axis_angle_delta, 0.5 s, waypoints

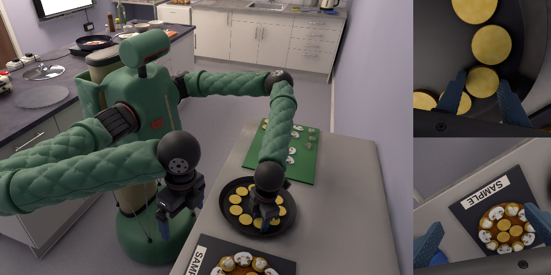R 643 -492 223, 0 0 -100, 8 100 0, 110. L 762 -240 19, 0 0 -100, 77 -64 0, 43. Camera 921 -825 775, -44 69 -58, 84 54 1

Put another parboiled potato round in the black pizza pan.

right position: 0.0 0.0 0.0
left position: 0.0 0.0 0.0; rotation: 0.17 -0.15 0.97 0.7; gripper: 5.8
